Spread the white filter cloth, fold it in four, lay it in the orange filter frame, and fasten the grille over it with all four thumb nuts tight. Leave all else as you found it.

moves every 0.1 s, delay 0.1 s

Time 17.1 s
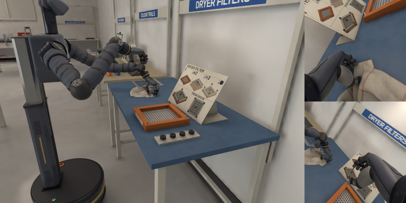C521 R482554553529590532561456567033t515523624i521571626m504570625r488571622l473573609e423564461 L500626631500600500413500550033t515477625i521429625m504429625r488429622l473427609e402578658

Lt500495500i500504500m500505500r500505500l500505500
Lt500495500i500504500m500505500r500505500l500505500
Lt500495500i500504500m500505500r500505500l500505500
Lt500495500i500504500m500505500r500505500l500505500
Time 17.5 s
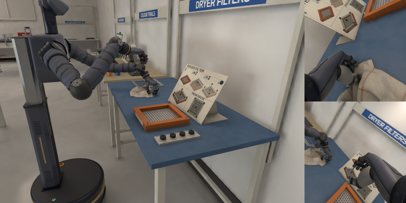C521 R482554553529590532561456567033t515523624i521571626m504570625r488571622l473573609e423564461 L500626631500600500413500550023t515472625i521433625m504435625r488434622l472432609e402578658

Lt500495500i500504500m500505500r500505500l500505500
Lt500494500i500505500m500505500r500505500l500505500
Lt500494500i500505500m500505500r500505500l500505500
Lt500494500i500505500m500505500r500505500l500505500
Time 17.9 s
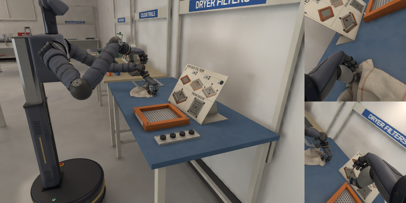C521 R482554553529590532561456567033t515523624i521571626m504570625r488571622l473573609e423564461 L500626631500600500413500550011t515466625i521439625m504442625r488441622l472439609e402578658

Lt500494500i500505500m500505500r500505500l500505500
Lt500494500i500505500m500505500r500505500l500505500
Lt500492500i500506500m500506500r500506500l500505500
Lt500492499i500506500m500506499r500506500l500505500
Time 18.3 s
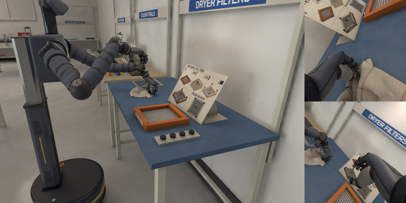C521 R482553553529590532561456566033t515523624i521571626m504570625r488571622l473573609e423564461 L500626631500600500413500550002t515462626i521444626m504446626r488447622l472445609e402578658

Lt500496498i500507499m500502499r500505500l500505500
Lt500495498i500507498m500503498
Lt502474491i499511495m501508496
Lt505458482i498518491m501512494
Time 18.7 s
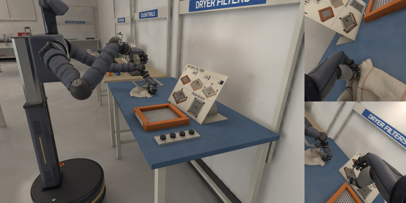C521 R482554553529590532561456566033t515523624i521571626m504570625r488571622l473573609e423564461 L500626631500600500413501550000t514462626i521449626m504447626r488453622l472451609e402578658

Lt508447471i497524487m501516492
hold
Lt507454472
hold
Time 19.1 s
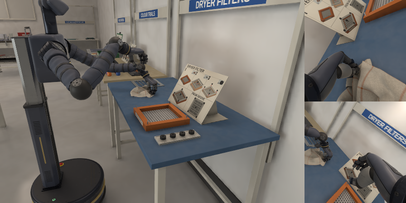C521 R482553553529590532561456567033t515523624i521571626m504570625r488571622l473573609e423564461 L500626631501600500413501549000t516454625i522449626m506446627r488453622l472451609e402578658

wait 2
L499498500
L499492500
L500485501
L501478501
L499473500
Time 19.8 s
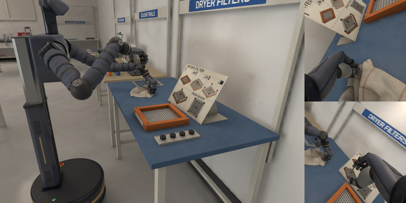C521 R482554553529590532561457567033t515523624i521571626m504570625r488571622l473573609e423564461 L500622631500600500413500550000t515453624i522448626m507445628r488453622l472451609e402577659

L498469499500501500500
L495466498499504499500
L491465497499507499500
R500500500 L487464496498510498500e498490514
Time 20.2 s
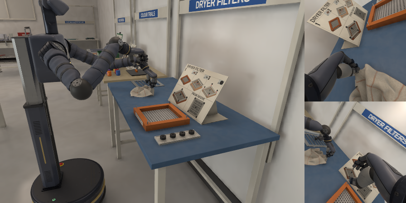C521 R482554553529590532561456566033t515523624i521571626m504570625r488571622l473573609e423564461 L499609631501600499414501552000t515452624i522448626m507445628r488453622l472451609e403574662

L483461495497514497500
L478460494497517497500
L476460493496519497500
L476458492495520497500t509463475
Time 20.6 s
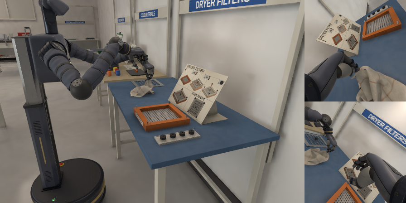C521 R482554553529590532561456567033t515523624i521571626m504570625r488571622l473573609e423564461 L492592628505600495427507568000t512447622i522451625m507446628r488453622l472451609e401570668

L476457492495520497500
L477456493496518497500
L479455494496517498500t502510502i499499500m497505497r500496500l501496500
L480454494496516499500
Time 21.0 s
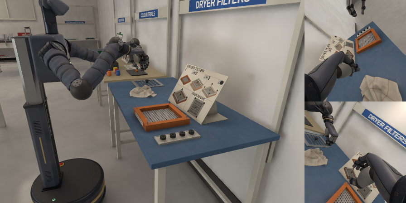C521 R482554553529590532561456567033t515523624i521571626m504570625r488571622l473573609e423564461 L481573625508599487450515585000t513446622i522451625m507444628r488453622l472451609e401566672

L482454493496515499500l500497500
L483453494496515499500t506478488i498515493m501512493
L484453494496514499500t509466479i498521489m501515492
L483453494496514500500t509465477i497522488m501515491
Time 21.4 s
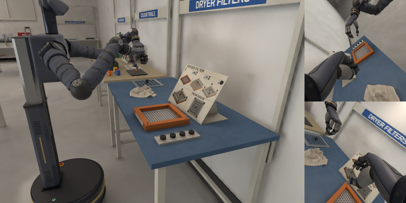C521 R482554553529590532561456567033t515523624i521571626m504570625r488571622l473573609e423564461 L473552622506598480471521593000t512451622i521450625m504446627r488449622l472447609e405557671

L483453495496514500500t507473484i497515493m502513493e510471495
L483453495496514500500t506482489i498512494m503510494e507465499
L483454495496514500500t505475483i497517491m500514493e504462501
L484455495496513500500t505480488i497514493m501512494e504462499
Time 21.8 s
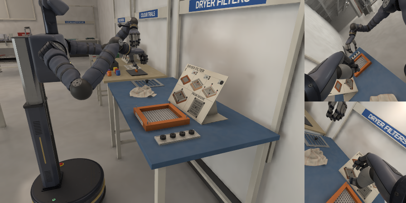C521 R482554553529590532561457566033t515523624i521571626m504570625r488571622l473573609e423564461 L465531619502596473492527596000t514445620i523453624m504447626r488449622l472447609e409544669

L485457495497512500500t505475483i496516491m501513493e502462497
L487463495497511501500t505475483i497517491e501467495
L489469496497509501500t506476484e500472495
L492475497498507500500t505472480i496519489m499514492e500478494
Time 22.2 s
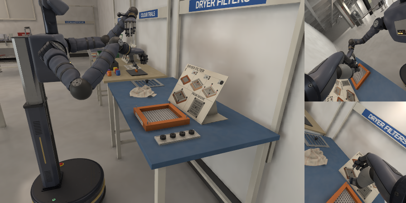C521 R482554553529590532561456567033t515523624i521571626m504570625r488571622l473573609e423564461 L458513617496595468510532594000t516444620i522452624m506447626r488449622l472447609e410527668

L494481498498506500500e501484493
L496490499t505474482i497518490
Lt506484490i498512494m503506497
hold
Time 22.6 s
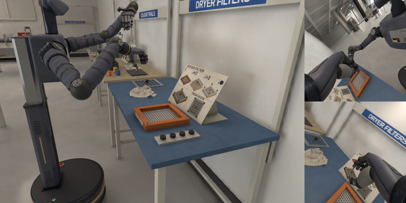C521 R482554553529590532561456567033t515523624i521571626m504570625r488571622l473573609e423564461 L455504616493594466518534592000t513441618i521455623m502452624r488449622l472447609e411520666

Lt506483490i498513494m502507497
Lt506479486i498516492m501509495
hold
Lt505489494i498510495m502505497
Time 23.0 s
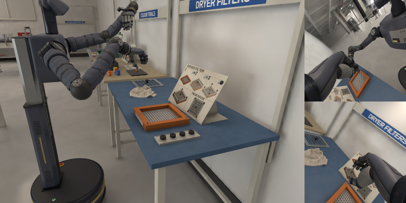C521 R482554553529590532561456567033t515523624i521571626m504570625r488571622l473573609e423564461 L455504616493594466518535592000t513442618i522454624m503452624r488449622l472447609e411520666

Lt505491496i498509496m502504498
Lt505489494
Lt504486492i496510495m501506497
Lt504491495i499510495m501505497
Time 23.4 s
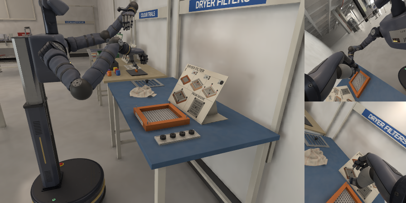C521 R482554553529590532561456567033t515523624i521571626m504570625r488571622l473573609e423564461 L455504616493594466518534592000t513442619i521453624m503452624r488449622l472447609e411520666

hold
Lt504490494
Lt505487492i498511495m502506497
Lt505485491i498512494
Lt506484490i498514493m502507496
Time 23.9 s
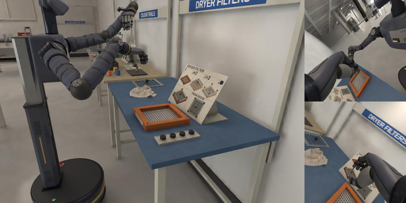C521 R482554553529590532561456567033t515523624i521571626m504570625r488571622l473573609e423564461 L455504616493594466518534592000t513441618i521453624m503452624r488449622l472447609e411520666

Lt507481488i500515493m502509495
Lt507479486i499515492m502509494
Lm501509495
Lt505482488i497515492
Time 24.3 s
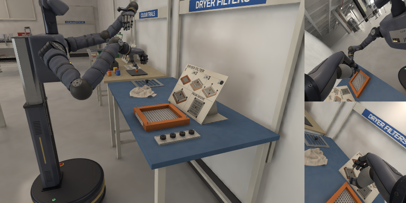C521 R482554553529590532561456567033t515523624i521571626m504570625r488571622l473573609e423564461 L455504616493594466518534592000t514441618i522454624m505451624r488449622l472447609e411520666

Lt505476483i497517491m499510495
R500501502t500494500i500506500m500506500r500506500l500506500 L499501501500499500500t505479485i497515492m499508495r500498500l500498500
R502506510499499501500t500492500i500508500m500508500r500508500l500508500 L498506506500495500500t501500499i498499500m498493501r499486502l497487503
R505513519498499502500 L496512513499490500500t500538508i500473504m499468503r499467502l499474502
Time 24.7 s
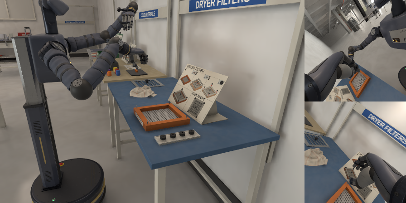C521 R482554554529590532561457567038t515520624i521574626m504573625r488574622l473576609e423564461 L455505616494594466517534592000t514440618i522454623m504452624r488448622l472446609e410520666

R507519528496498503500 L495517520499484500500t499556508i500456503m498458503r500465500l500464498
R509523536495498504500 L493521524499480500500i501456502m500460502r501476499l502471495
R510525540495498504500 L492524526498478500500t503544502i499469500m501479499r501488498l502485496
R510527541495498504500 L491526526498477499500i499489498m502492498r500492498l502494498
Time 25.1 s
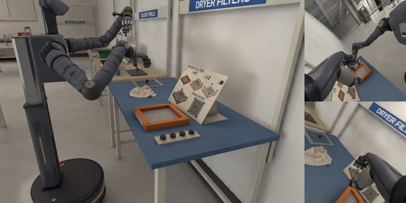C521 R486563567523593527561464571048t515515624i521578626m504578625r488579622l473580609e431568472 L453513625503593465492535593063t513490626i522412627m503411626r487412623l471409608e403530679

R510528540495498503500 L491526526498476499500i499496499
R510529541495498503500 L491525526498476500500e454520532
R510528541495498504500 L491525526499476500500t500501500m500499500l500499500
R510528541495497504500 L492526526499476499500
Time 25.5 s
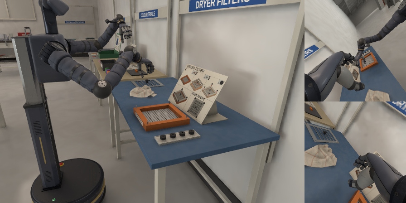C521 R490575583517596521560473575048t515515624i521579626m504578625r488579622l473580609e439573490 L450523635515593465463538585079t515500624i521406626m504406625r487406621l473405607e384542695

R511528541495497503500 L492526526498477499500
R511529541495498503500 L492526526498477499500
R511529541495498504500 L492526526499476499500
R511528541495498504500 L492526525500476499500
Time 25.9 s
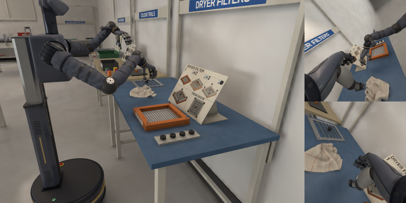C521 R495589603509599512558485580048t515515624i521579626m504578625r488579622l473580609e443574508 L447536649530591472433541562080t515501624i521406625m504406625r487406621l473406607e362548704

R511528541495498503500 L492526525500476499500
R511528540495498503500 L492525524499477499500
R510527538496498503500 L492524523499478499500
R509523534496499502500 L493521520500480499500
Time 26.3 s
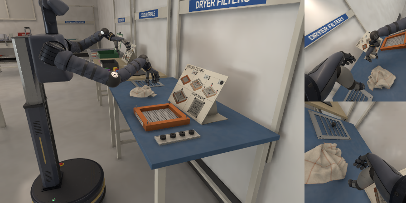C521 R500602621502600504556495583048t515515624i521579626m504578625r488579622l473580609e444571530 L444548661539591484416542533080t515501624i521406625m504406625r487406621l473406607e341545708

R507518526497499501500 L495516515500485499500
R506512518499499501500e497485526 L497511510500490499500
R504506508 L499506505
hold
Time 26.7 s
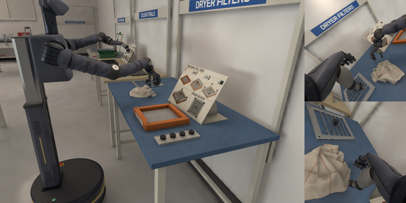C521 R502609632500600500554500584048t515515624i521579626m504578625r488579622l473580609e442564547 L442554667543590492411544515080t515501624i521406625m504406625r487406621l473406607e330540708

L500500499
R500500499
R500503500t500503500i500499500r500498500l500499500
R500511500499499500500t500507500i500496500m500498500e500498501
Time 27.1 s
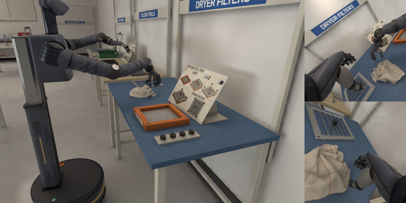C521 R502609631500600500555500584048t515515624i521579626m504578625r488579622l473580609e443564547 L442554667543590492411544516080t515501624i521406625m504406625r487406621l473406607e329540708

R500519500t500501500i500498500m500499500e500498502 L500500500500499500500
R501525500500498500500m500499500e498500503
R500528501e497501506 L500499499500500500500
R500525501501498500500e497500507
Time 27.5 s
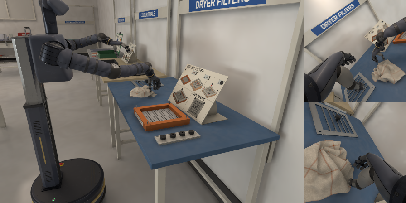C521 R503619632500600499552501585044t515518624i521576626m504577625r488577622l473580609e442563548 L442554667543590493411544515080t515501624i521406625m504406625r487406621l473406607e330540708

R500520500e497500507
R500514499e498501505
R500509500e498500504
Ri500501500
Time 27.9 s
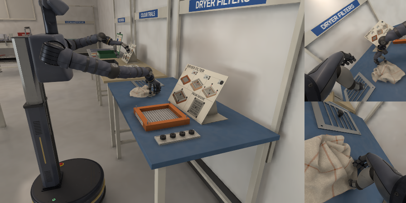C521 R503626632500600500551500586045t515517624i521576625m504577625r488577622l473580609e441563551 L442554667543590493411544515080t515501624i521406625m504406625r487406621l473406607e330540708

R500505499499500500500
Ri500502500
hold
Rt500505500i500496500m500495500r500495500l500495500
hold
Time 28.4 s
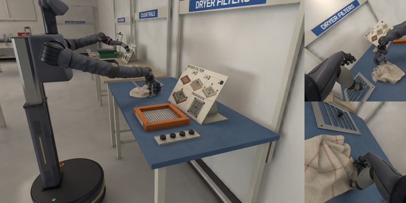C521 R503626632500600501551499586045t515516624i521575625m504577625r488577622l473580609e441563552 L442554667543590493411544515080t515501624i521406625m504406625r487406621l473406607e330540708

Rm500495500r500495500l500495500
Rt500504500i500496500m500495500r500495500l500495500
Rt500504500i500496500m500495500r500495500l500495500
Rt500504500m500495500r500495500l500495500
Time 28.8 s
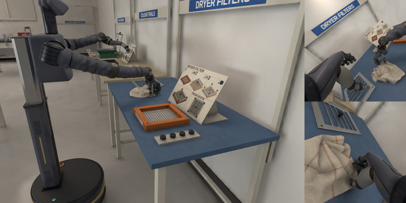C521 R503626632500600501551499586037t515520624i521572625m504571625r488571622l472573609e441563552 L442554667543590493411544515080t515501624i521406625m504406625r487406621l473406607e330540708

Rt500504500i500496500m500495500r500495500l500495500
Rt500505500i500496500m500495500r500495500l500495500
Rt500505500m500495500r500495500l500495500
Rt500505500i500496500m500495500r500495500l500495500
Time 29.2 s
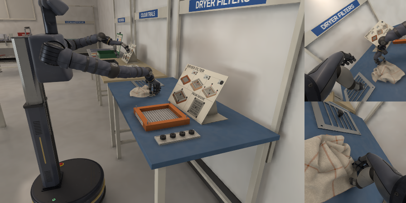C521 R503626632500600501551499586029t515523624i521568625m504565625r488565622l472567609e441563552 L442554667543590493411544515080t515501624i521406625m504406625r487406621l473406607e330540708

Rt500505500i500496500m500495500r500495500l500495500
Rt500506500m500495500r500495500l500495500
Rt500506500i500496501m500495500r500494500l500495500
Rt500506500m500495500r500494500l500495500
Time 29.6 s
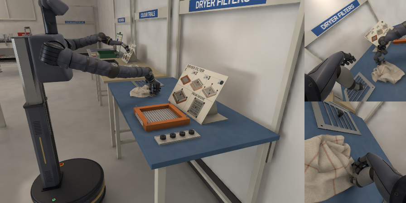C521 R503626632500600500551499586019t515527625i521563625m504559625r488559622l472561609e441563552 L442554667543590493411544515080t515501624i521406625m504406625r487406621l473406607e330540708

Rt500506500i500495500m500494500r500494500l500495500
Rt500507500i500493500m500494500r500494500l501495500
R499506498t500507500i500493500m500494500r500494500l501494500
Rt501507500i500494500m500494500l500494500
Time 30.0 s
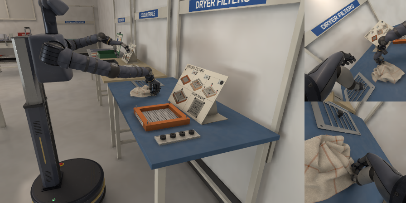C521 R503626632501600501551499586008t514533625i521559626m504552626r488551622l472555609e441563552 L442554667543590493411544515080t515501624i521406625m504406625r487406621l473406607e330540708

Rt501508499i500492499l500496500
Rt501509499i500492498m500497499
Rt501507498i500492498
Rt502519494i500490497m500494497
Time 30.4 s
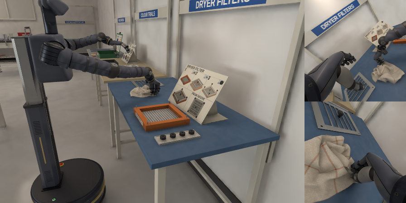C521 R503626632501600501551499586000t514536626i521553626m504549627r488547622l472549609e441563551 L442554667543590493411544515080t515501624i521406625m504406625r487406621l473406607e330540708

Rt504530487i499485493m501491495
Rt505537483i498481491m501489494
hold
hold
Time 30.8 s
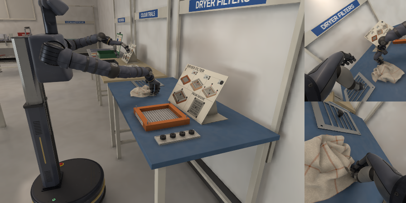C521 R503626632501600500551499586000t515539625i522552626m504548626r488547622l472549609e441563552 L442554667543590493411544515080t515501624i521406625m504406625r487406621l473406607e330540708

Rt505533484
hold
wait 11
R500501498
R500495498
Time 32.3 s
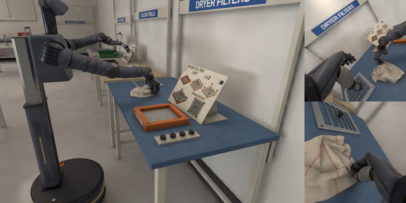C521 R503626632500600501551499586000t514540625i521553626m502546625r488547622l472549609e441563551 L442554667543590493411544515080t515501624i521406625m504406625r487406621l473406607e330540708

R501487499e507491493
R500480500e509485492 L500500500
R499476500e509484491
R499475500e508486492
